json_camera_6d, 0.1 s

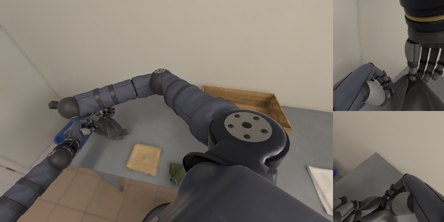R -302 20 643, 2 59 81, 16 -80 58, 0, tips 16 39 125, 21 54 126, 3 52 127, -13 47 121, -28 49 109. L -354 74 647, 36 -4 93, 65 72 -23, 0, tips 17 -43 122, 21 -59 126, 4 -58 125, -13 -53 122, -27 -54 109. Base. Head -50 48. Camera 715, 0 -67 -74
{"right": {"position": [-0.302, 0.020, 0.643], "rotation": [-0.986, -0.123, 0.111, 0.164, -0.800, 0.577], "gripper": 0.000, "thumb": [0.016, 0.039, 0.125], "index": [0.021, 0.054, 0.126], "middle": [0.003, 0.052, 0.127], "ring": [-0.013, 0.047, 0.121], "little": [-0.028, 0.049, 0.109]}, "left": {"position": [-0.354, 0.074, 0.647], "rotation": [0.664, -0.692, -0.285, 0.654, 0.721, -0.228], "gripper": 0.000, "thumb": [0.017, -0.043, 0.122], "index": [0.021, -0.059, 0.126], "middle": [0.004, -0.058, 0.125], "ring": [-0.013, -0.053, 0.122], "little": [-0.027, -0.054, 0.109]}, "base": [0.000, 0.000, 0.000], "head": [-0.872, 0.837]}

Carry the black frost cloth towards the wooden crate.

{"right": {"position": [-0.302, 0.019, 0.642], "rotation": [-0.993, -0.094, 0.065, 0.114, -0.796, 0.595], "gripper": 0.000, "thumb": [0.018, 0.065, 0.114], "index": [0.020, 0.039, 0.120], "middle": [0.004, 0.043, 0.122], "ring": [-0.013, 0.047, 0.121], "little": [-0.028, 0.049, 0.109]}, "left": {"position": [-0.355, 0.073, 0.645], "rotation": [0.671, -0.686, -0.282, 0.644, 0.727, -0.238], "gripper": 0.000, "thumb": [0.017, -0.060, 0.115], "index": [0.020, -0.046, 0.121], "middle": [0.004, -0.051, 0.122], "ring": [-0.013, -0.052, 0.122], "little": [-0.027, -0.054, 0.109]}, "base": [0.000, 0.000, 0.000], "head": [-0.872, 0.838]}
